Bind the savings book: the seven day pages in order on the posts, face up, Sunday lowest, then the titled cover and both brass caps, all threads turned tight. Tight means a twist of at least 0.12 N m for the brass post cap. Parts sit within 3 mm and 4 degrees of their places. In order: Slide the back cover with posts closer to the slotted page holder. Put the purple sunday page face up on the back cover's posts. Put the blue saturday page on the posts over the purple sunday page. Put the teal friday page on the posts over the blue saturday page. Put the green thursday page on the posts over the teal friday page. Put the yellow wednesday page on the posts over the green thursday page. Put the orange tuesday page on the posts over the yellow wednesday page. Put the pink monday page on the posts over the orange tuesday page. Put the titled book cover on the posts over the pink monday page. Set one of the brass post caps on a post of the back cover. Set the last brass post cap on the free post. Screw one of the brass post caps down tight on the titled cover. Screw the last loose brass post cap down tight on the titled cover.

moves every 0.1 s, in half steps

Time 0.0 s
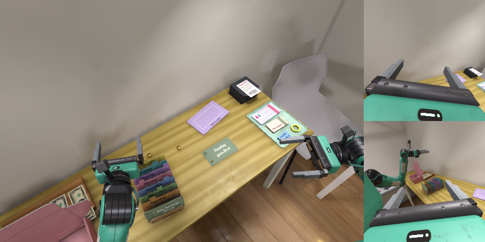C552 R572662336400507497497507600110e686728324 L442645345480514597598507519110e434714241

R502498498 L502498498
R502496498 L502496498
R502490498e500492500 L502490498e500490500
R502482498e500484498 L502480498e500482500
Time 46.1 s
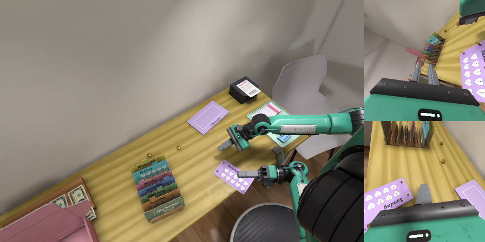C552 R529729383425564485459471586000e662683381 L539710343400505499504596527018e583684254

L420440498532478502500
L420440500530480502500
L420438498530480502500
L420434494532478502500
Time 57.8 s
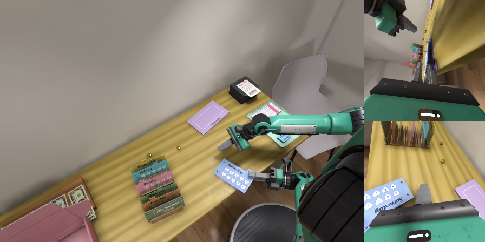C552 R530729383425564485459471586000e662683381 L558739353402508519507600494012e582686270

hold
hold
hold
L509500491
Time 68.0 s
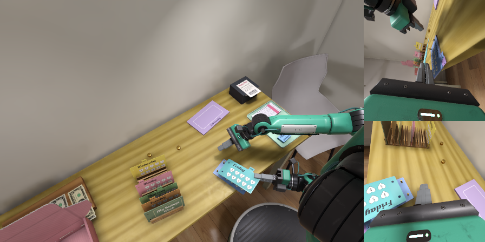C552 R530729382425564485459471586000e662683381 L562733350402508520507600495001e587684263

L483506515
L481506519
L483506513
L489508507e485506515
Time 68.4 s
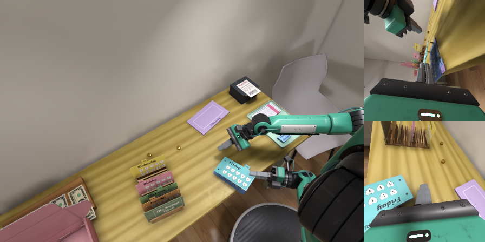C552 R530729383425564485459471586000e662683381 L558735354402508520507600495001e585685266

L496510502e487504513
L498510498e495502510
L500512498e499502510
L502512498e499502512
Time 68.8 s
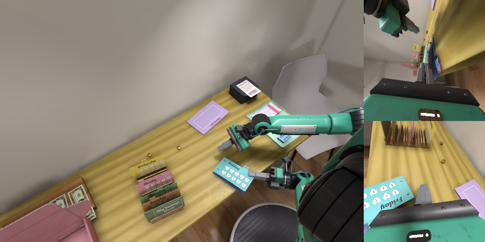C552 R530729382425564485459471586000e662683381 L558738354402507520506600495001e583685269

L502510498e495502512
L500508498e491504509
Le492504505
hold
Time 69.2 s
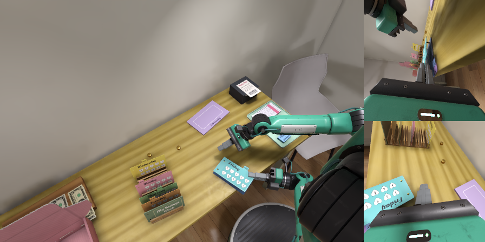C552 R530729383425564485459471586000e662683381 L558739354402507520507600495001e582686270

L500498498
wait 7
L500500496500498500500
hold
L500498498
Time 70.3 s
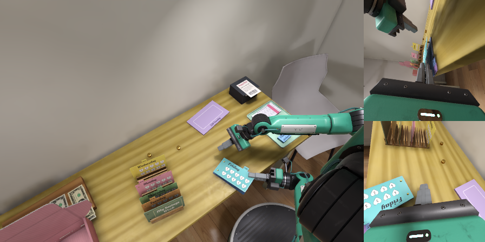C552 R530729383425564485459471586000e662683381 L558739353402508519507600495001e582686270

hold
hold
hold
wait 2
L500498498500500500511
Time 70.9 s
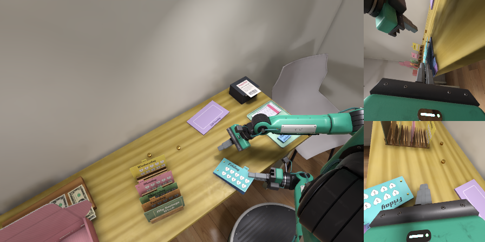C552 R530729383425564485459471586000e662683381 L558739354402508519507600495001e582686270

hold
hold
hold
hold
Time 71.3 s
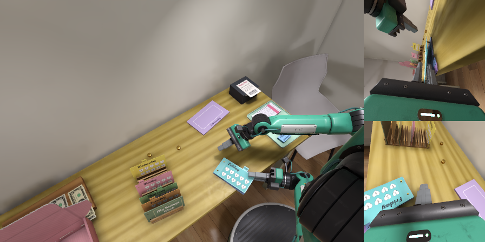C552 R530729383425564485459471586000e662683381 L558739354402508519507600495012e582686270

hold
L507500492
L515498483
L526492474
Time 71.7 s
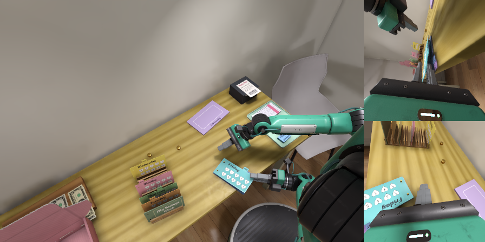C552 R530729383425564485459471586000e662683381 L560739351402508519507600495012e583686269

L529484466
L517466459502500500500
L497448458506496500506
L473434462512492499500e500492440
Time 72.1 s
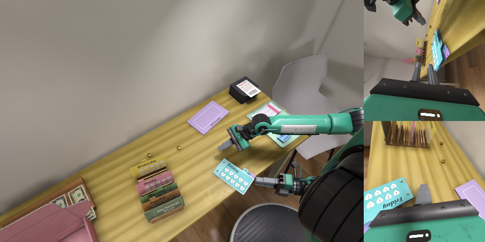C552 R530729382425564485459471586000e662683381 L562730343402508518507600498018e584685259

L448428466518488499500e504488442
L432432471524484500500e493494457
L422436474530482500500
L418438476532480500500
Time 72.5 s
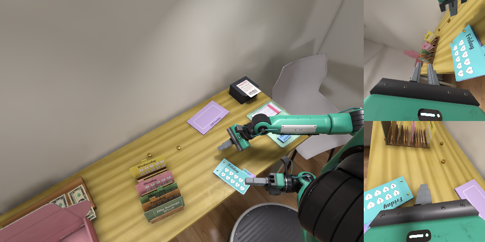C552 R530729382425564485459471586000e662683381 L547716338400506507508598518018e582683249

L420438476532478500500
L424440476532478498500
L423438478534480498500
L429432485532480500500
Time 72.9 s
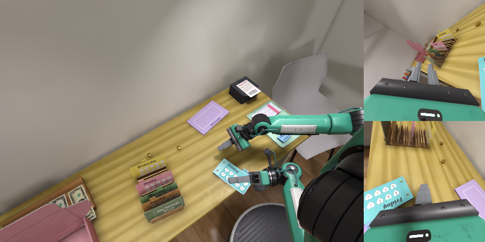C552 R530729382425564485459471586000e662683381 L531704334400508495505591540018e577683246

L436424491532480500500e515500515
L444416498532482498500e526500526
L450410504532482498500
L451406508534482500500
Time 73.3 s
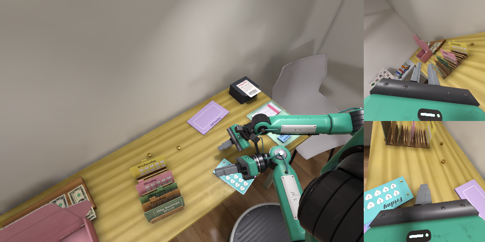C552 R530729382425564485459471586000e662683381 L518686334402512482498578562018e580684251

L451410508534482500500
L451428508532482498500
L453458509530482498500
L449500510532478498500
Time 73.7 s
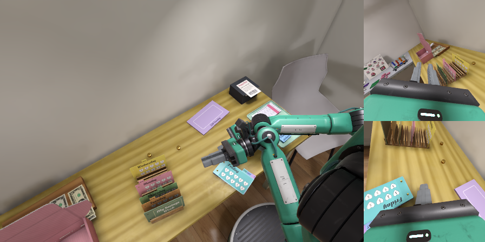C552 R530729382425564485459471586000e662683381 L506671336406520471487558580018e579686264

L447540512530478496500
L445568512529478494500e475506542
L445584512531478494500
L445592512531478494500
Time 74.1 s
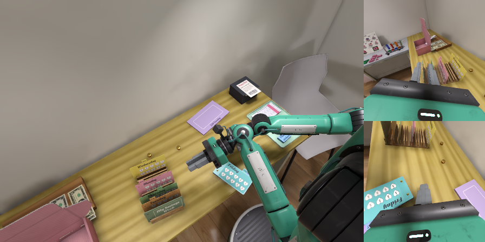C552 R529729382425564485459471586000e663683381 L493687339413531461474539588018e574687275

L447592512529478494500
L451592510527480494500
L457592507525482494500e464502525
L470586502520488495500
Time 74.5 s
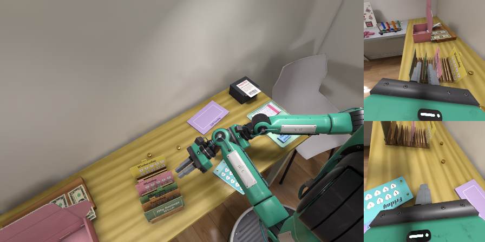C552 R530729383425564485459471586000e663683381 L484705341421541455462525589018e569688283

L482576497514492497500
L496556494
L502536494
L502516494
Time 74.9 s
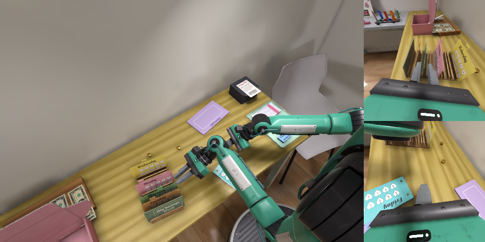C552 R530729382425564485459471586000e663683381 L481719341423545454459520589018e567688283

hold
hold
hold
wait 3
L496508496
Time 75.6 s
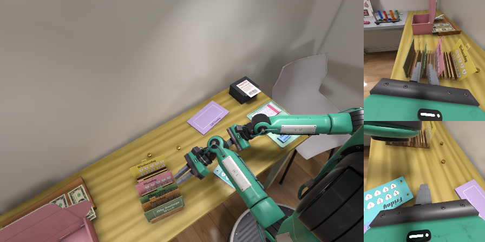C552 R530729382425564485459471586000e663683381 L481719340423545455459520589018e567688283

L491518491
L483522485
L477522482
L479516484
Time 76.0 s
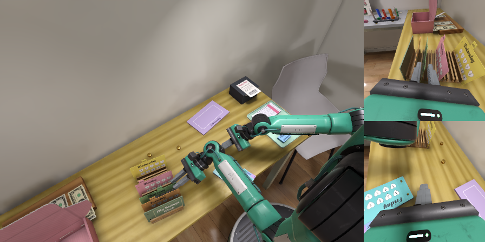C552 R529729382425564485459471586000e663683381 L477724337423545455459520589018e565688282

L485508489
L492504493
hold
hold
L500498498500500500482
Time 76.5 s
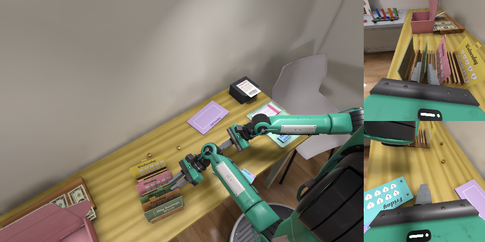C552 R530729382425564485459471586000e663683381 L475725336423545455459520589018e563688281

hold
hold
hold
hold
hold
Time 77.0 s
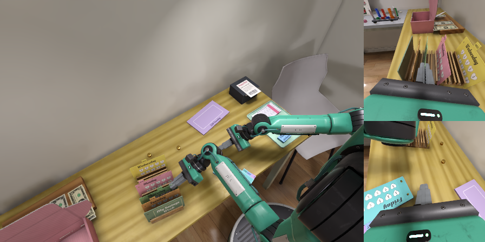C552 R530729382425564485459471586000e663683381 L475725336423545455459520589001e563688281

L502482502
L500464504
L495442508
L495424512
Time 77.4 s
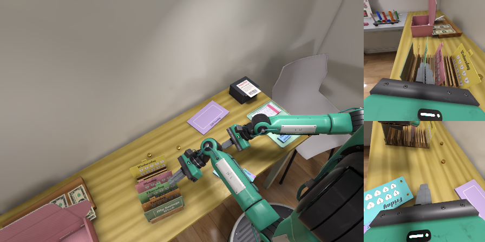C552 R530729382425564485459471586000e663683381 L474716338423545455459520589001e563688282

L495406516
L495396518496502500500
L501394518490506499500
L509394519484510497500
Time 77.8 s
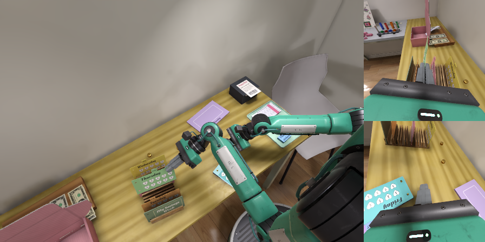C552 R529729382425564485459471586000e663683381 L474694343422544455463525589001e561688286

L517396519478514494500
L522398522473516492500
L529410518471518492500
L533420516469520492500e522494528
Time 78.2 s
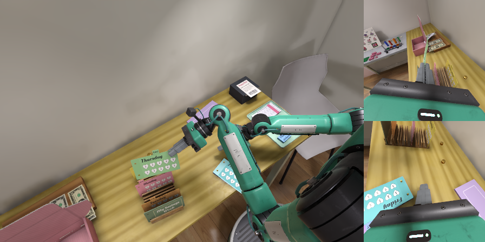C552 R529729382425564485459471586000e663683381 L479673347419540458477545586001e559687292

L548452507468522494500e543496509
L564488501470522496500
L577520492472524498500
L585544484472526498500
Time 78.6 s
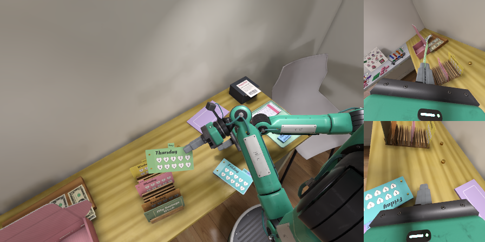C552 R530729382425564485459471586000e663683381 L494672348413534465494564576001e569687287

L588556482472524498500
L589558484472524498500
L589558486472524498500
L587558486472524498500
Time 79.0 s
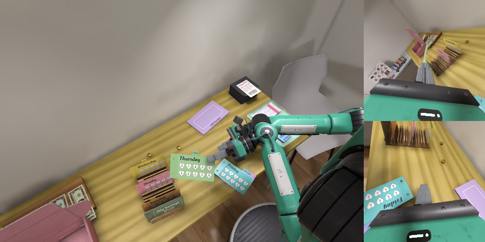C552 R530729382425564485459471586000e663683381 L514685344408529475508579561001e578687270

L585558490474524500500
L583562496474526502500
L578564502473526506500
L574564505473524508500e502496476
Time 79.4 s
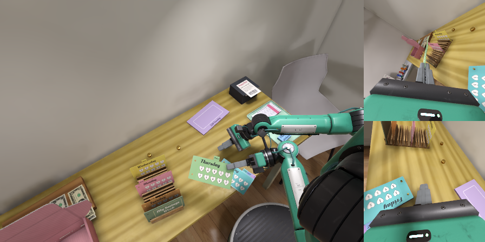C552 R530729382425564485459471586000e663683381 L532699344403521488515590540001e583685258

L572564507473524510500
L570566507473524510500
L572566507473524510500
L572564509473524508500
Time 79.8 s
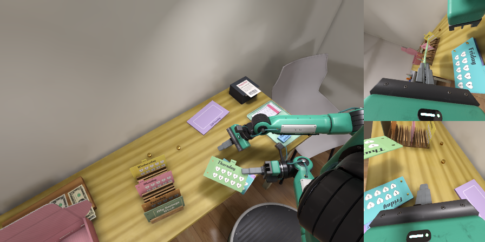C552 R530729382425564485459471586000e662683381 L548714346401512503513598518001e584684256

L570566509473524508500
L568566509475524508500
L555560510479520507500
L539552511484516505500
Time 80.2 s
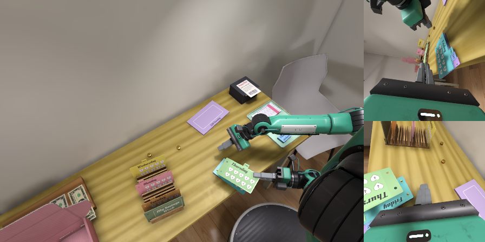C552 R530729382425564485459471586000e662683381 L561728348402508517508600498001e586684259

L519538509490510503500
L504524506
L498512502
hold
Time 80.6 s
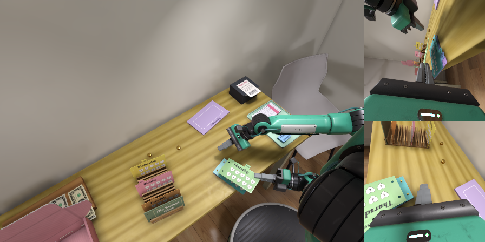C552 R530729383425564485459471586000e662683381 L562733350402508520507600495001e586684263

hold
L500500498500502500500
L500500498
L500498498500500500500
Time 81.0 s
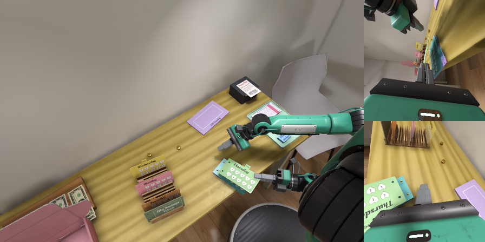C552 R530729382425564485459471586000e662683381 L562733350402508521507600495001e586684263

hold
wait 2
L496500502
L490504505
L483506511500498500500
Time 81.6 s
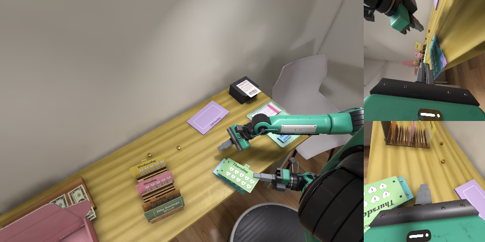C552 R530729382425564485459471586000e662683381 L562733350402508520507600495001e585684264

L479508515
L483508511
L490508505
L496510502
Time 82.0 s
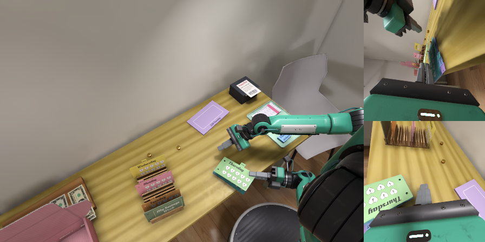C552 R530729383425564485459471586000e662683381 L558735353402508519507600495001e584685267

L500510500
L500510498
L500512498
L500510498e491504511
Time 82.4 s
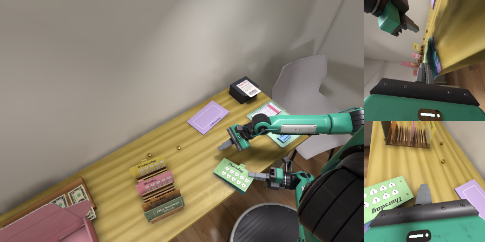C552 R530729382425564485459471586000e662683381 L558738353402508520507600495001e584685268

L500506500e485504509
Le490504505
hold
hold
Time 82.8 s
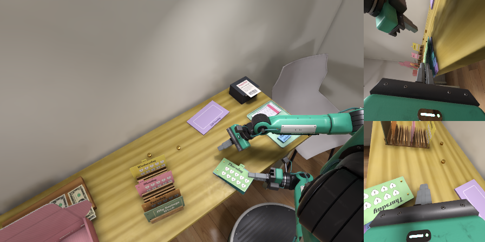C552 R530729383425564485459471586000e662683381 L558739353402508520507600495001e582686270

hold
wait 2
L500498498500500500511
hold
hold
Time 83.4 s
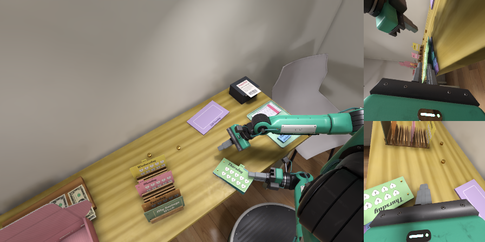C552 R530729383425564485459471586000e662683381 L558739353402508519507600495012e582686269

hold
hold
L500500498
hold
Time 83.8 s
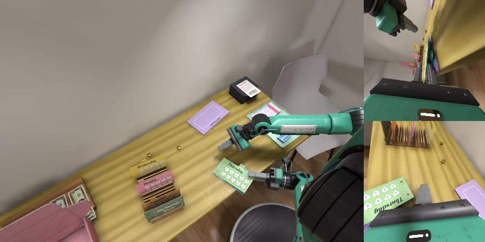C552 R530729383425564485459471586000e662683381 L558739353402508520507600495012e582686269

hold
L500498498
L507498492
L515498485
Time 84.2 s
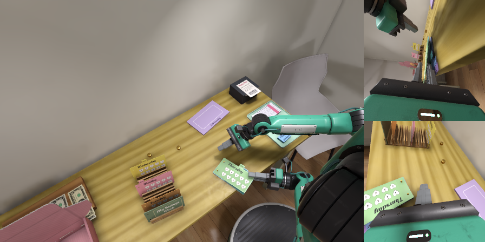C552 R530729383425564485459471586000e662683381 L558739353402508519507600495012e582686269

L524494476
L529484466
L519468459502498500500
L501448460506496500500
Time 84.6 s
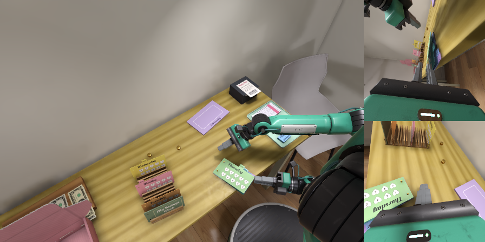C552 R530729383424564485459471586000e662683381 L563735346402508519507600495012e584685262

L477432464510494503506e500492442
L452424468518490505500e504490444
L436422473524486506500e497492460
L426424477530482506500e504492472
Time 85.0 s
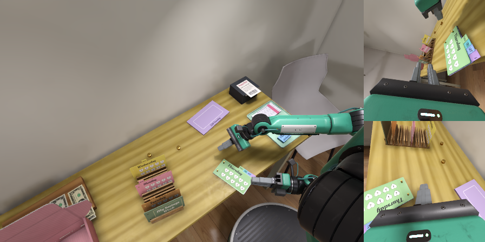C552 R530729382425564485459471586000e662683381 L554719340401504513505600508018e584683250

L423428480531480508500e501496482
L421426480533480510500
L423428478533482508500
L423428478531482508500
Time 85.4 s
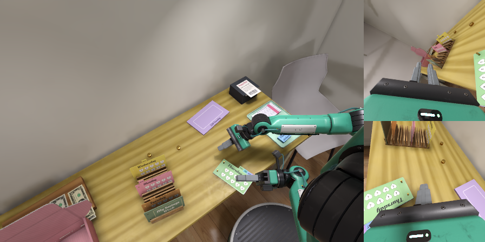C552 R530729383425564485459471586000e662683381 L537704336400497498497595532018e582683247

L423428480531480508500e506500506
L423430480534480506500e511500515
L425442485532482506500
L420456492532482504500
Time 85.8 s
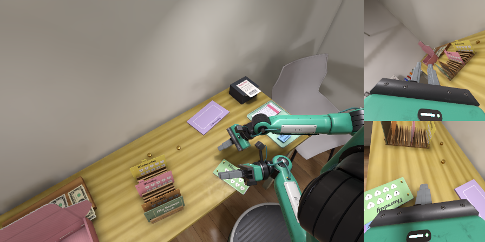C552 R530729382424564485459471586000e662683381 L520689332402494483486583553018e581684250

L416480502534484498500
L413502514534486494500
L410516522535488492500
L410524524535488492500
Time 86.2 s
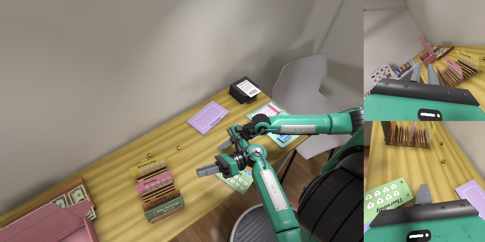C552 R529729382425564485459471586000e662683381 L500688335404503471481567571018e574687261

L412528528535488490500
L415530534535488490500
L423532544533488490500
L436532557533486490500
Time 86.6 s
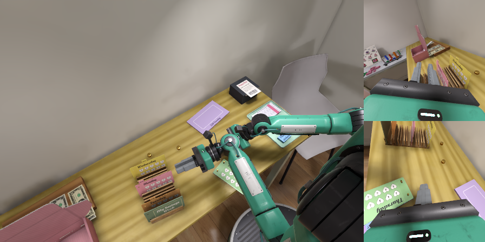C552 R529729382425564485459471586000e663683381 L481695343408518464476548584018e566689276

L448532574531484490500e456490603
L459534589531482488500e448482613
L463538590529480488500
L468542586527482488500e448468605
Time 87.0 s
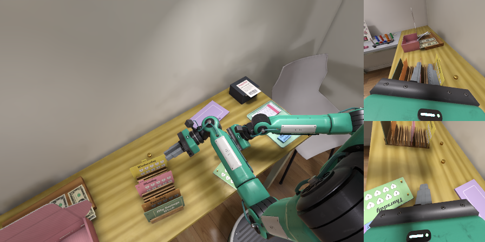C552 R529729383425564485459471586000e663683381 L470703361416534457466530589018e556685300

L475546572523486490500e444470580
L483552547519490493500e462474557
L492554524512494495500
L502548506
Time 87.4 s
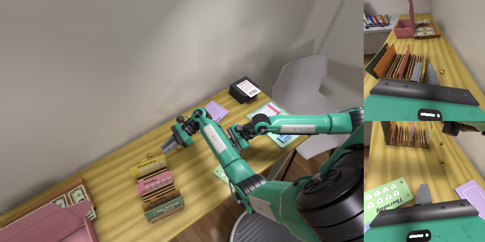C552 R529729383425564485459471586000e663683381 L466715373423544454459520589018e548679314

L504532496502500498500
L502512496
L500502498
hold
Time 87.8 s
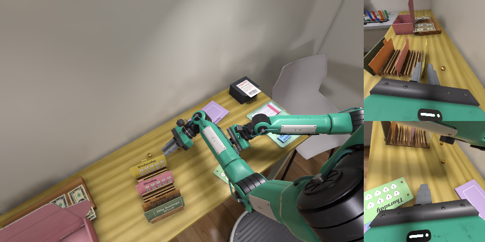C552 R530729382425564485459471586000e663683381 L467719373423545455459520589018e548679314

hold
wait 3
L496506494
L491516489
L483522485
